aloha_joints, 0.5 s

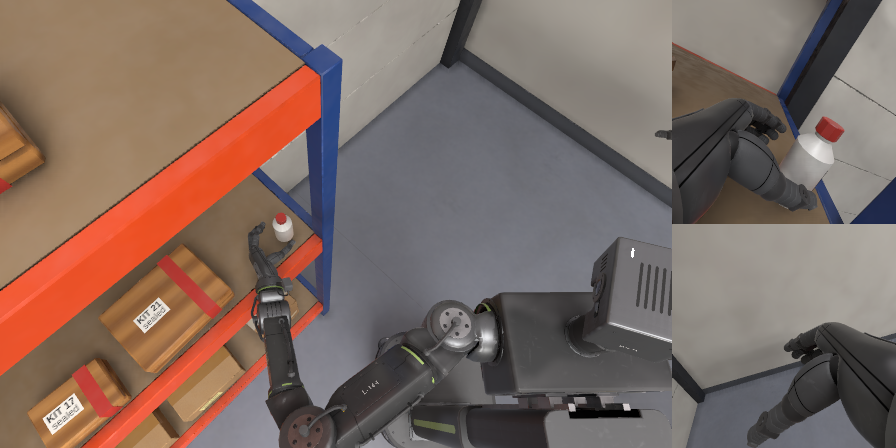R joints 12 147 34 126 -78 76 -29, 412 -229 1364, 74 16 -65, 21 -98 0, 81, tips 13 -10 103, 18 89 104, 3 90 105, -11 90 102, -24 88 86. L joints 81 131 -113 115 71 23 84, 325 558 1053, 86 -43 -26, -47 -87 -14, 70, tips 13 2 105, 17 -81 105, 3 -80 105, -10 -81 102, -23 -81 89. Torso joints 745. Camera -52 442 1996, 40 -3 -92, -1 -100 3
[1.411, 2.289, -1.976, 2.016, 1.240, 0.402, 1.458, 0.87, 0.013, 0.002, 0.105, 0.017, -0.081, 0.105, 0.003, -0.080, 0.105, -0.010, -0.081, 0.102, -0.023, -0.081, 0.089, 0.214, 2.561, 0.591, 2.197, -1.365, 1.328, -0.514, 1.00, 0.013, -0.010, 0.103, 0.018, 0.089, 0.104, 0.003, 0.090, 0.105, -0.011, 0.090, 0.102, -0.024, 0.088, 0.086, 0.745]

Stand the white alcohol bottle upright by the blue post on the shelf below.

[1.155, 2.486, -1.935, 2.066, 1.055, 0.637, 1.700, 0.87, 0.013, 0.002, 0.105, 0.017, -0.081, 0.105, 0.003, -0.080, 0.105, -0.010, -0.081, 0.102, -0.023, -0.081, 0.090, 0.213, 2.562, 0.591, 2.196, -1.365, 1.328, -0.515, 1.00, 0.013, -0.010, 0.103, 0.018, 0.089, 0.104, 0.003, 0.090, 0.105, -0.011, 0.090, 0.102, -0.024, 0.088, 0.086, 0.745]
